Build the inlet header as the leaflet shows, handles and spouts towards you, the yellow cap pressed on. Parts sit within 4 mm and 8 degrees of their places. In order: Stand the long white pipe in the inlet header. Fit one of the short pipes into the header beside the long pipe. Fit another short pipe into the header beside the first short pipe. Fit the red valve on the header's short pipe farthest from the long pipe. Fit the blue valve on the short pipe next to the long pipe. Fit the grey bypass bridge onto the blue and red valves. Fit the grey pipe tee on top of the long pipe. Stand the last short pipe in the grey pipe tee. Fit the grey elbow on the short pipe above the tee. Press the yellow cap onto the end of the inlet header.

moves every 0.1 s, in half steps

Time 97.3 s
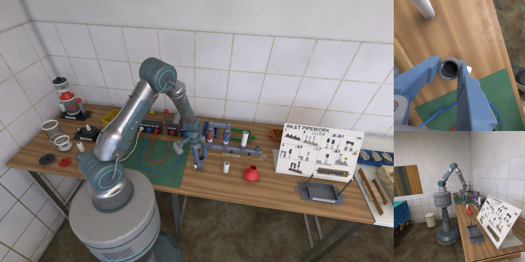C542 R502739446514598484423500436040e463591425

R498498499500500500490
R498498496502500501490
R498498496502500501490
hold
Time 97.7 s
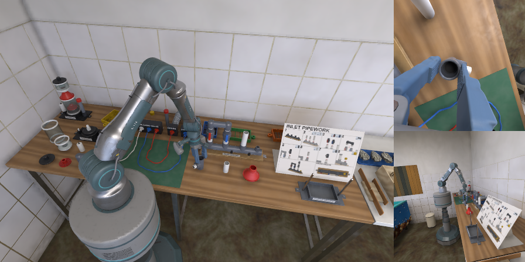C542 R502739446514598484423500436040e463591425

hold
R498498499
hold
hold
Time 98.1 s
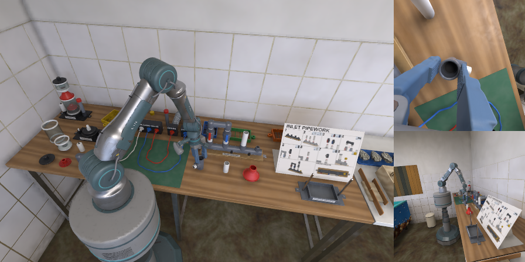C542 R502739446514598484423500436040e463591425

hold
R500480497
R505460494
R528432482500494500500
R554416470500490500500
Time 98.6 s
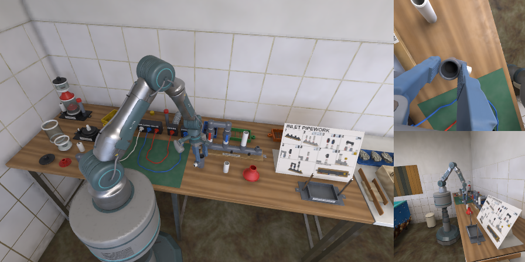C542 R503735446514598484424500435040e461587421

R581410462500484500500
R596414460500480500500
R606420466499476499500
R609424476499474499500
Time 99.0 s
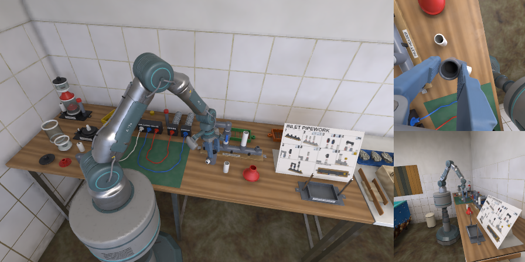C542 R520718439515598486432500427040e462580409

R611426490499472498500
R612426505499472498500
R610428526500470497500
R606432545501468497500
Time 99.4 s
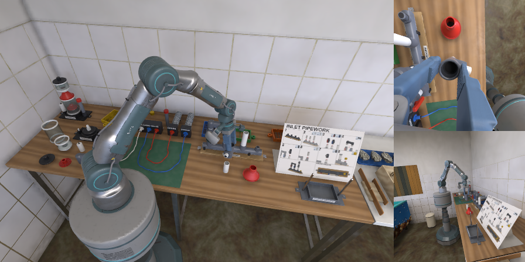C542 R545702439517598489450500414040e468582405

R598438565501468497500
R587444579501470497500
R573454590501474497500
R561462592502476499500
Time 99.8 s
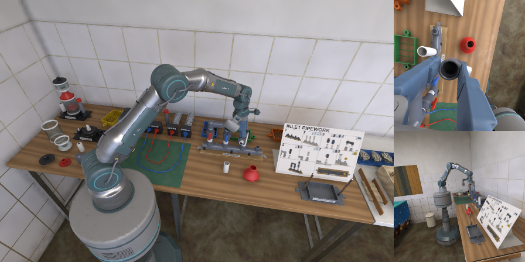C542 R563691454519598493468500405040e475592411

R549472589502478499500
R540482582501482498500
R526496562501488498500
R514506538502492498500
